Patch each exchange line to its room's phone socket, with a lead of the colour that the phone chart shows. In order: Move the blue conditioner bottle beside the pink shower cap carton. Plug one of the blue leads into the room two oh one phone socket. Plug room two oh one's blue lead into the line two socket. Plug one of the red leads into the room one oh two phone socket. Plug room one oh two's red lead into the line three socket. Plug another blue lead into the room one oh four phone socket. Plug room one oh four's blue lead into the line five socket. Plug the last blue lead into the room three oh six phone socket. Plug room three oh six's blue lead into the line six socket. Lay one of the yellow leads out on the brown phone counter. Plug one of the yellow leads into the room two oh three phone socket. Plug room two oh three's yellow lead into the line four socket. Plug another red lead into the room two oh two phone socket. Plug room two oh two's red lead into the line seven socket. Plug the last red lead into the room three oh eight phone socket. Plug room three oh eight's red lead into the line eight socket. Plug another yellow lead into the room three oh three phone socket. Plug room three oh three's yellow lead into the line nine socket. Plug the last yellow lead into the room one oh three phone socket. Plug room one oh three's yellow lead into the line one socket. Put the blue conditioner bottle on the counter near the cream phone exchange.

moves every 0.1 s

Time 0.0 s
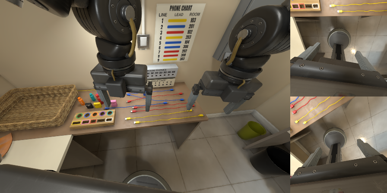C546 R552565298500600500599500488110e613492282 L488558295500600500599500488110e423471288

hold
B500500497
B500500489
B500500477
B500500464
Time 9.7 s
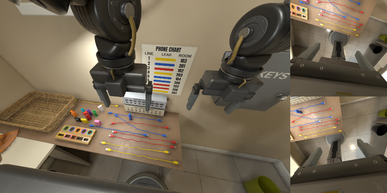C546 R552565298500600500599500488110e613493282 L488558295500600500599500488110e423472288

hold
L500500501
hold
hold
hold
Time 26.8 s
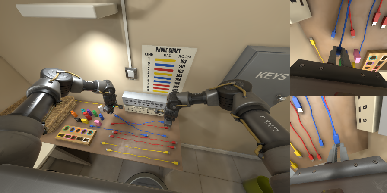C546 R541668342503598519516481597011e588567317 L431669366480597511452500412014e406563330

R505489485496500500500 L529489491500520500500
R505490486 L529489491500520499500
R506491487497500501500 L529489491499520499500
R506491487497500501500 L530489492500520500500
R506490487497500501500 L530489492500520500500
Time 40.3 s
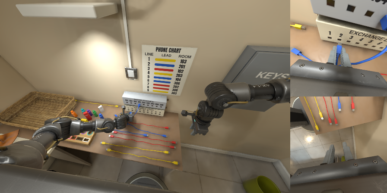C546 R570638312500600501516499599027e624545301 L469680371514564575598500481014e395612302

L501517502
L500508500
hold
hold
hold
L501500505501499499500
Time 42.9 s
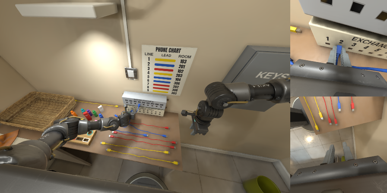C546 R570639312500600500517500599027e624545301 L470683379513562577599500484014e402615304

hold
L499499498500500500510
L500499498
R500499499
hold
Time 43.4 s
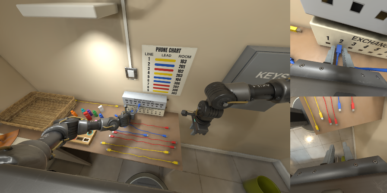C546 R570638312500600501517499599027e624545302 L470683379513562577599500484024e402615304

R500500500500500500496 L499497497
R499501502 L499492491
R498503503 L498485485499504501500
R496504504 L498477481498510502500e475483500
R494505505 L499472483497516502500e470476502
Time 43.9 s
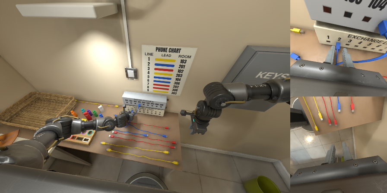C546 R569640314500600500516500599023e623545302 L470676373518564575597501476024e396612303

R493506508 L501474486497519502500e472474503
R492508511 L502475490496520502500
R490510513500499500500 L502477491496521503500
R489511514 L502476491496521503500
R488512515 L501477489495521503500
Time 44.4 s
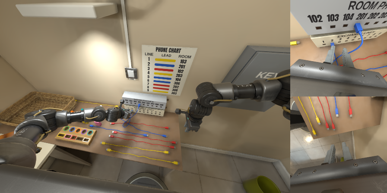C546 R565644319500600500516500599023e617549306 L470665368537568563585502447024e384599305

R488511515 L501476489495521503500
R488512515 L501476490495520503500
R488512515 L500477490495520503500
R489512515e485507509 L498479490495520504500
R489512514500499500500e484506509 L493484490495519507500
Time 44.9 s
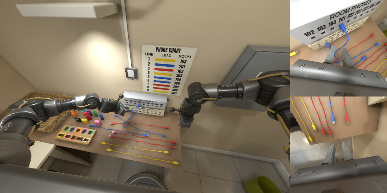C546 R559650326500600500516500599023e610553310 L470654363552575541561501421024e379586309

R489513514e485507507 L487489490494516511500e502473513
R490515514 L481496492493514514500e506473515
R492515514 L477501494493511516500
R493517513 L474505494494510518500
R494517512 L472506494494509519500
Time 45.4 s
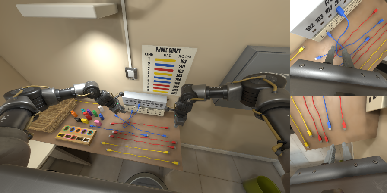C546 R554658334500600500515500599023e603558314 L460652358537591520539505408024e381574315

R495518511 L472506494494508519500
R495520511 L472506494494508519500
R497520510 L472505495494508519500
R498521509 L472505495494508519500
R500520509 L471505495494508519500e521485515
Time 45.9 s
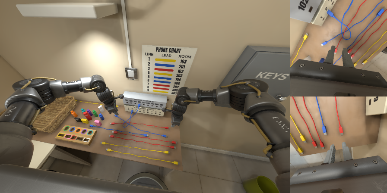C546 R552668339500600500515500599023e597565315 L445655355509599507524505403024e389568321

R500520508 L471505494494508519500e525479517
R501518506 L472510495494508519500e528479517
R501517505 L473520495494509518500e533488517
R501514504 L477534496495507515500e531503513
R500511504 L486545498497504510500e527520508
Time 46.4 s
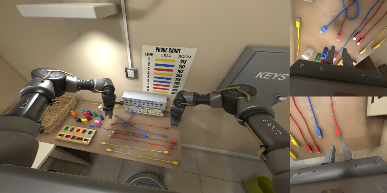C546 R552676342500600500515500599023e594571315 L433663353482598499511501401024e402562329

R500508502 L493547499499502505500e516531501
R500505502 L497537499e509529498
L499521499
L500509499
hold
